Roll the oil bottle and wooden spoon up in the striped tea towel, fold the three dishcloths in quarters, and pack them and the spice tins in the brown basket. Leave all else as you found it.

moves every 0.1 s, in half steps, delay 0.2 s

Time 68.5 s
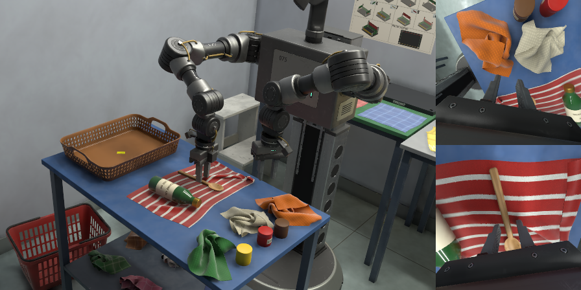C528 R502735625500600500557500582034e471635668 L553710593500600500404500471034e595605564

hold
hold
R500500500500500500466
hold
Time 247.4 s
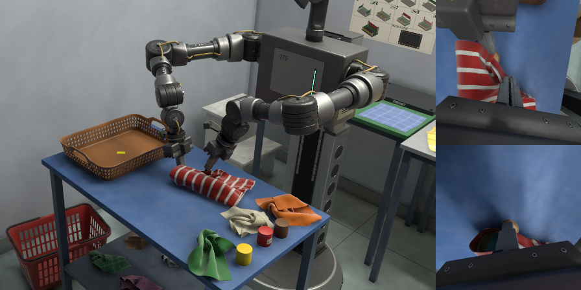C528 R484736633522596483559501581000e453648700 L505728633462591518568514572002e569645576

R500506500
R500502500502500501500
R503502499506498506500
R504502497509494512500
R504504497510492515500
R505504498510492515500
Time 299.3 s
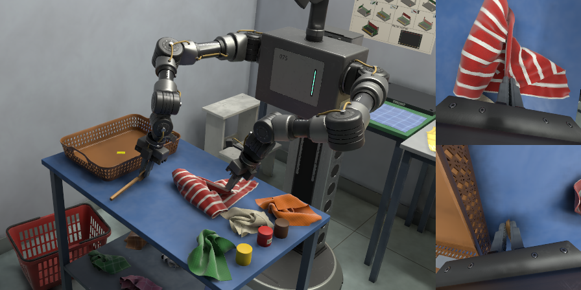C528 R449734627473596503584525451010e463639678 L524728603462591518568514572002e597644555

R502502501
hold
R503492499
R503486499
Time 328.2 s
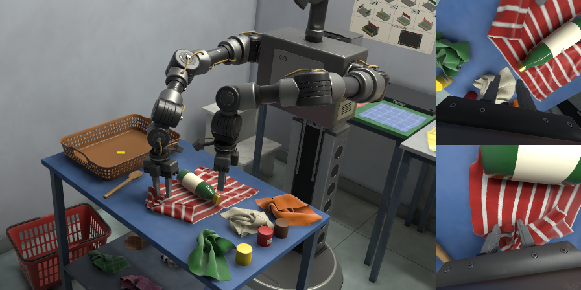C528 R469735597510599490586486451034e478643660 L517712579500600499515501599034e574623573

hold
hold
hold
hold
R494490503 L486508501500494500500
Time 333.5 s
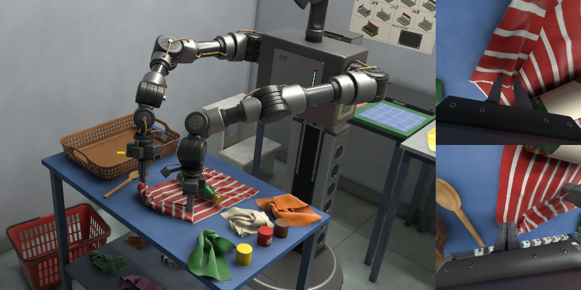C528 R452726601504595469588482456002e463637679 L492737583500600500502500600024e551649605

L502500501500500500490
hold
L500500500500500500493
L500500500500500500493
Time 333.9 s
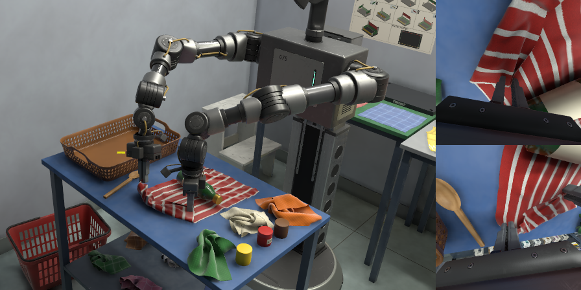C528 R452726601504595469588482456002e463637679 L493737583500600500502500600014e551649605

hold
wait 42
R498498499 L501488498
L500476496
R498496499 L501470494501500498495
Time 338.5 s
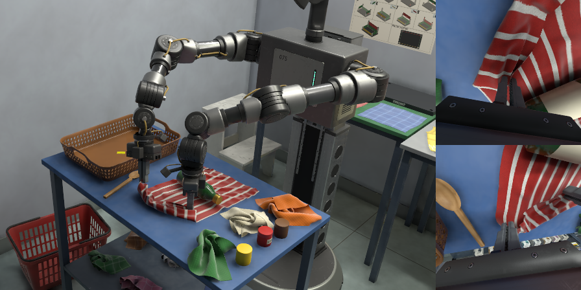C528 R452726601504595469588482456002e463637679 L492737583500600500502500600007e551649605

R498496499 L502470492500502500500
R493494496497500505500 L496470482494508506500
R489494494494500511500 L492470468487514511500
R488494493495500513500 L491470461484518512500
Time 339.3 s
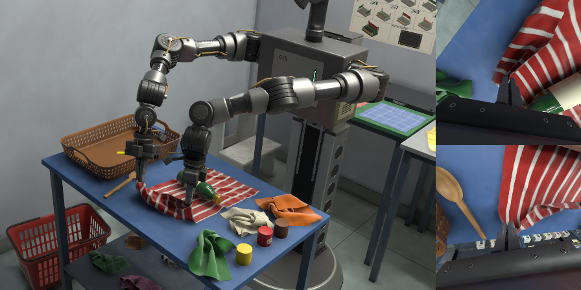C528 R449724599495594466589489457002e462635680 L491725574491599489514512598003e555637594

hold
hold
hold
hold
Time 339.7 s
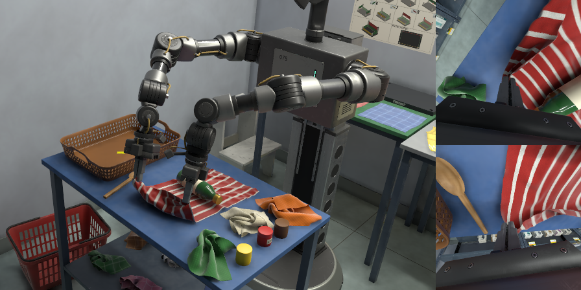C528 R447723598490593464590493457002e462635681 L489721569483597483521521596003e559634589

hold
R492506494497500505500 L492506485494506503500
R483510489497500510500 L485510469487512507500
R481512485496500512500 L482514465484512509500e507520488
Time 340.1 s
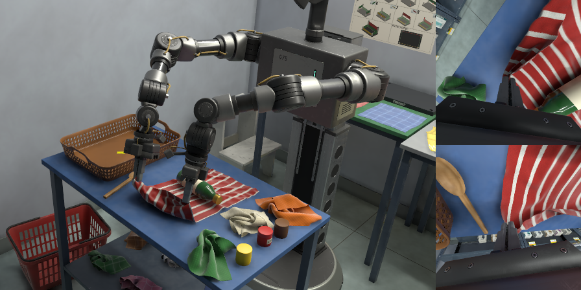C528 R447723599490593464590493457002e462635681 L489721569484597483521521596003e559634589

R481510485495502513500 L482512465484512509500
R483512486495502513500 L483514464484512509500
R483510486495502513500e508508486 L483512464484512509500
R482516488496502512500e507510488 L484518471487512507500
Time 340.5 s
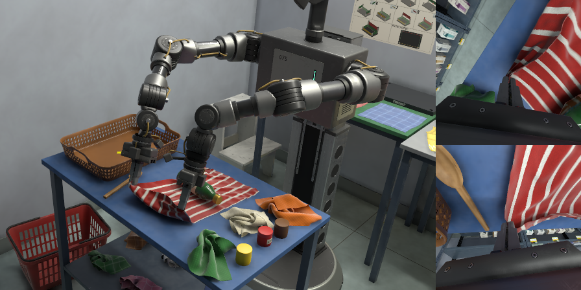C528 R443726596482590461590499456002e463637679 L486724563476594474528532591003e560637588

R482524488497502510500e509518484 L484526475488510505500e500538500
R483528489498502508500 L485530478488510505500e504544497
R483524486497502510500 L487528477486510504500e501540498
R483524486497502510500 L487526477486510504500e501538503
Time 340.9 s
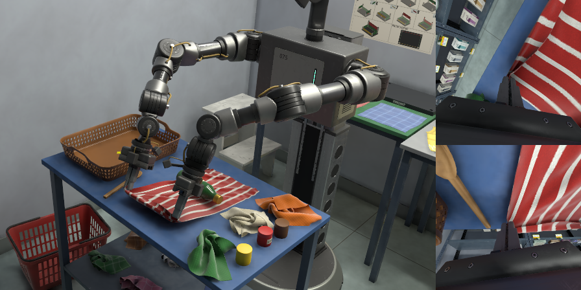C528 R439729593474588459589505455002e464640676 L482728556469589468533542584003e560642587

R485526490495502509500 L487526482488508505500e500538504
R489514494497502505500 L493516487
L497506496497502501500
L501498498
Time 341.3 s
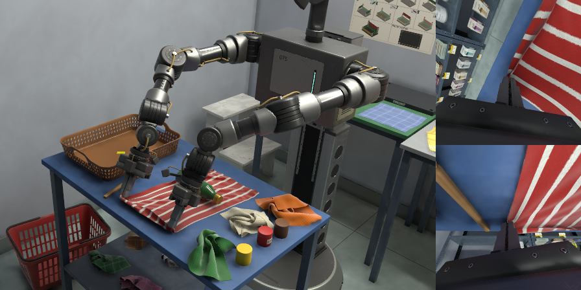C528 R436735590469585458588509454002e467645673 L479734551464585462538550578003e560651588

hold
hold
R495500497500500500522 L497500496500498500523
R491498495 L495498493
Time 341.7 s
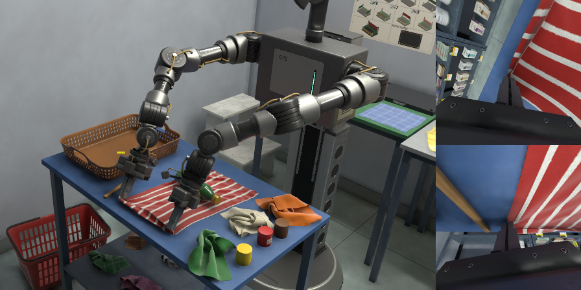C528 R436735590468585457588510453002e467646673 L479735551463585462538551577003e560652588

R492498494 L495498493
R494496494 L497496494
R503486499 L499486502
R506472506 L503474506
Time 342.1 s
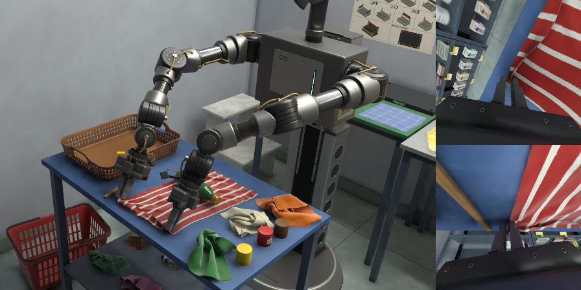C528 R434735589468585457588510453016e467646673 L478734550464585461537551577020e559652589

R509458509 L507458508
R508454511 L509452509
R505466507 L508466506
R504490502
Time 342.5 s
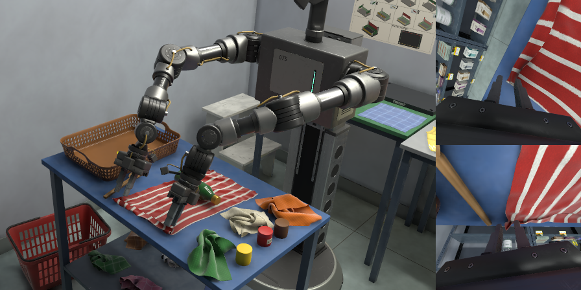C528 R435730590468585457588510453024e466642674 L478729550464585461537551577026e560648587

hold
hold
hold
hold
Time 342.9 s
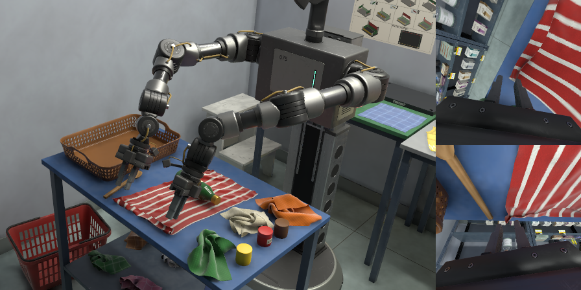C528 R436726591468585457588510453024e465639676 L479725551464585461537551577026e562644584

R502498501
R503498499
R501498498 L499500502
hold
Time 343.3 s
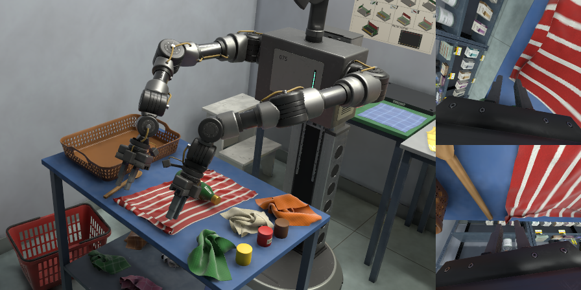C528 R436726591468585457588510453024e465639676 L479725551464585461537551577026e562644584

hold
hold
R501496507507488504500 L514494508503502495500
R502492513513476509500 L528488515506504492500
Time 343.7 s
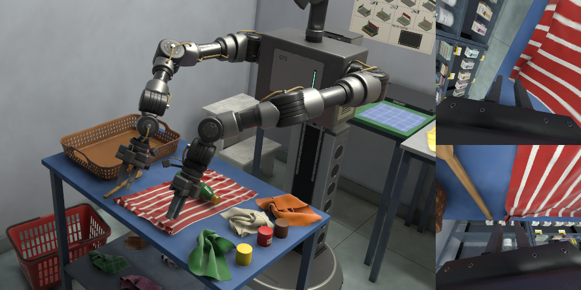C528 R436726591468585457588510453024e465639676 L479725552464585461537551577026e562644585

R501488514515470510500 L533484520508504493500
R503488515516470509500 L533484520506502492500
R501488514516472509500 L533486520507502490500
R501490514515472510500e498490504 L530486521509502491500
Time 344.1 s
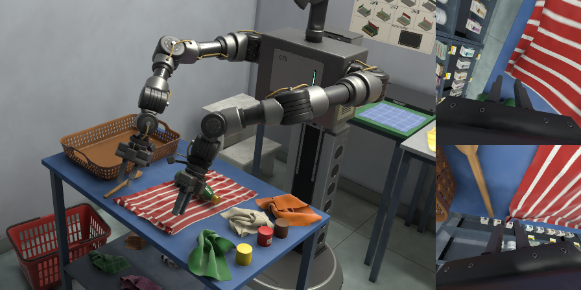C528 R436724593470586460594519471024e465636676 L485723555467588466542546578026e564640581

R500490516515470510500e495492509 L531488519509502491500
R500492516514470508500e495492509 L533488520508502489500
R501490514514470508500e498490504 L533486520507502490500
R501490514515470510500 L533484520507504490500
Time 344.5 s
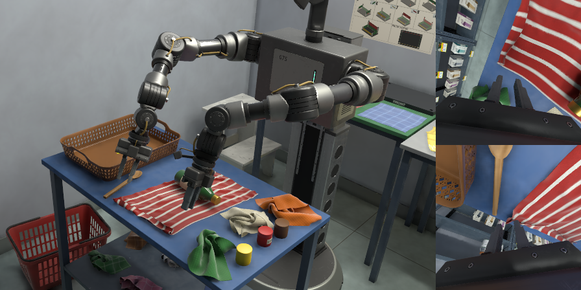C528 R436722596472589463596528494024e464633677 L491720559472592472546538580026e568636577

R503490515515472510500 L531486519507504490500
R503488515515472510500 L531486519509502491500
R500488516516470509500 L533486520509502491500
R501490514516470509500e502490501 L533486520507502490500
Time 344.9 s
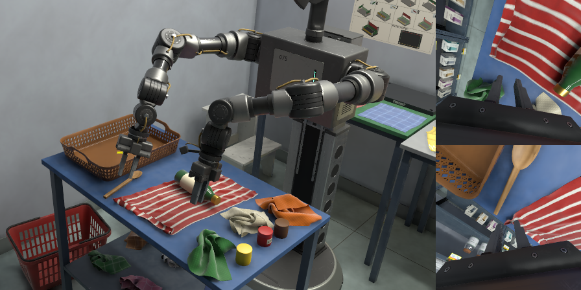C528 R437720600474591467592534519024e464630678 L498717563478595477550531581026e570632575

R499490515515472510500e501490503 L533486520507502490500
R499492515515472510500e502490501 L533486520507502490500
R501492512514470508500e499492502 L534492521506504492500e516484491
R500496509511468506500e497500505 L536498522506506494500e517486486
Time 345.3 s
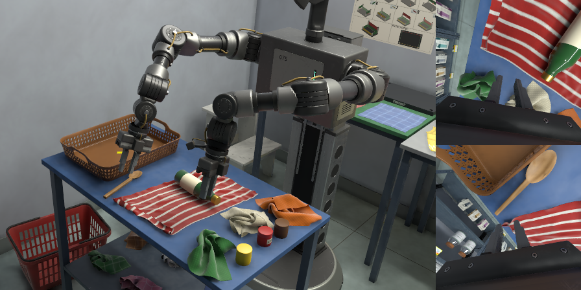C528 R436717603474592472583536542024e465627678 L505714567484597483553523582026e573629572

R498496508510468507500e496496507 L538500523506504494500e519490485
R498498508510468507500 L537500524506504494500e518486487
R498498508511468506500 L540500524506504494500e516478491
R498498508511468506500e496504507 L540500524506504494500e516482491
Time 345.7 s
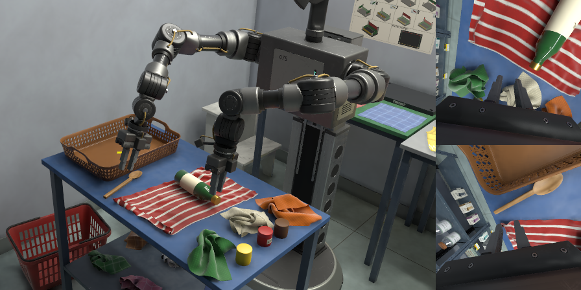C528 R436717605475593474568536564024e464626679 L513713572488599488556517581026e577626569

R498498508510468507500 L539500525506506494500
R497500510510466507500 L538500523506506494500
R498496508510466507500 L538498523505504496500
R498498508511468506500e497502505 L540500524505504496500
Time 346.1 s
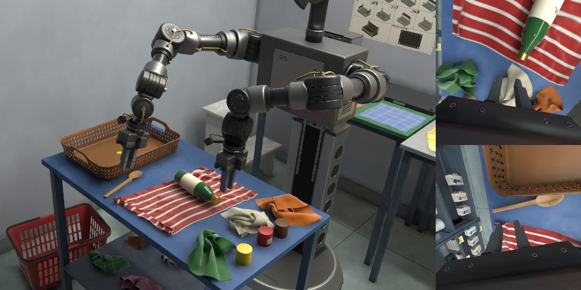C528 R436716607477594475548533581024e464626679 L521713578492599492560511579026e581623567

R499498506509468505500 L538500523506504494500
R497500510511468506500 L537500524506504494500e511484497
R497498510510468507500 L537500524506504494500e512474499
R498498508510468507500e498502504 L540498524506506494500e514482496
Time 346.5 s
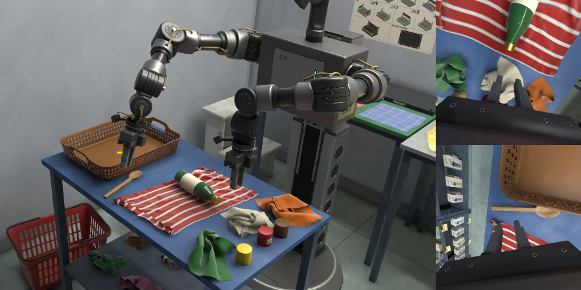C528 R435716608479595476525529592024e463625680 L529713582495600495563507578026e585622564

R498496508510468507500 L540498524506506494500e514496491
R498498508511468506500 L538500523505504496500e514496491
R500502504511466506500e501502498 L530502521504504497500
R498506504511466508500 L525500518
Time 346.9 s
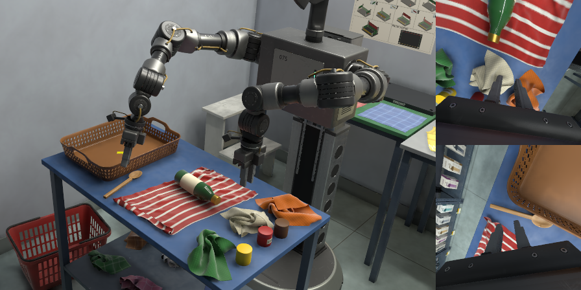C528 R435715610479595479500522598024e463625680 L538713588499600499566501575026e587619563

R498508504511466508500 L520500518
R501506503511464508500e502506496 L520500518500502500500
R501506503511464508500 L520502518500504500500
R498506504511464508500e502506496 L520502518
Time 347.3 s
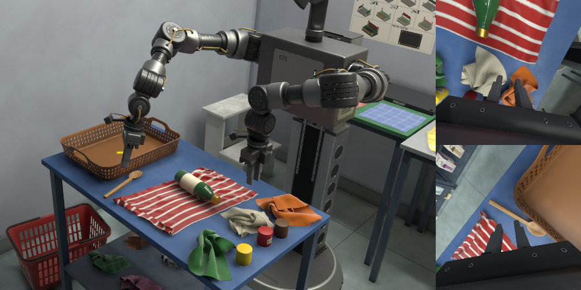C528 R434717611479596481474513596024e464625679 L543713592500600500567500574026e590618562

R499504502510464507500e499510497 L521502516501502498500
R499506502511464508500 L521502516500504500500
R499506502510464510500 L520502518
R501506503510464510500e501504498 L522502519500502500500
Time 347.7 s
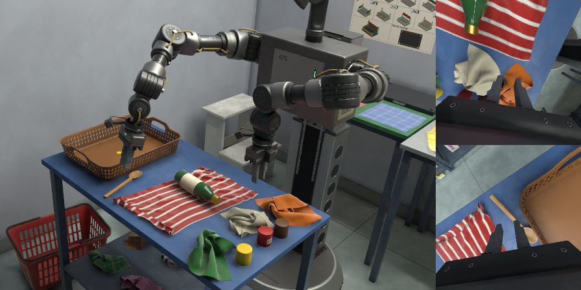C528 R434718612479596483448503586024e464627678 L547714595500600500569500573026e591618561

R500506504511466508500 L523500517501502498500
R498508504511466508500 L521500516
R497506501510464507500e500508496 L518502517500504500500
R499506502510466507500 L518502517
